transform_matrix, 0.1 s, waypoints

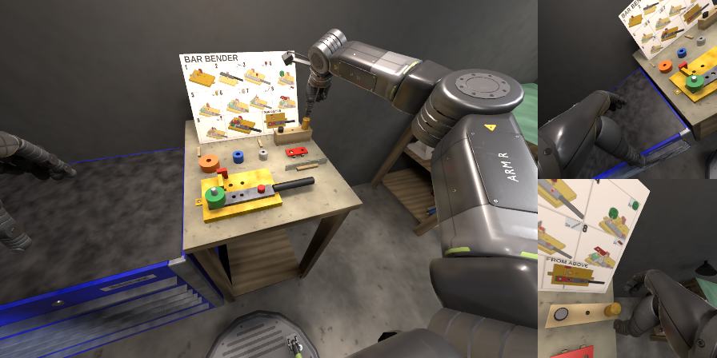R 700 -363 133, 0 0 -100, 86 -50 0, 58, tips 15 10 125, 24 83 126, 7 83 125, -10 40 66, -21 39 60. L 362 218 222, 0 -1 -100, -100 0 0, 96, tips 15 13 123, 21 -106 124, 4 -106 125, -12 -107 121, -28 -103 103. Base. Head -17 40. Camera 137 -25 433, 64 -23 -73, -29 -96 4
right matrix: 0.504 0.864 0.001 0.700 0.864 -0.504 0.002 -0.363 0.003 0.000 -1.000 0.133; gripper: 0.058; thumb: 0.015 0.010 0.125; index: 0.024 0.083 0.126; middle: 0.007 0.083 0.125; ring: -0.010 0.040 0.066; little: -0.021 0.039 0.060
left matrix: 0.000 -1.000 0.004 0.362 -1.000 0.000 -0.007 0.218 0.007 -0.004 -1.000 0.222; gripper: 0.096; thumb: 0.015 0.013 0.123; index: 0.021 -0.106 0.124; middle: 0.004 -0.106 0.125; ring: -0.012 -0.107 0.121; little: -0.028 -0.103 0.103
base: 0.000 0.000 0.000
head: -0.300 0.700

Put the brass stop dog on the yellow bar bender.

right matrix: 0.504 0.864 0.001 0.700 0.864 -0.504 0.003 -0.362 0.003 0.000 -1.000 0.110; gripper: 0.048; thumb: 0.015 0.015 0.125; index: 0.024 0.078 0.126; middle: 0.007 0.078 0.125
left matrix: 0.000 -1.000 0.006 0.363 -1.000 0.000 -0.007 0.219 0.007 -0.006 -1.000 0.221; ring: -0.012 -0.106 0.122; little: -0.028 -0.104 0.102
head: -0.303 0.695
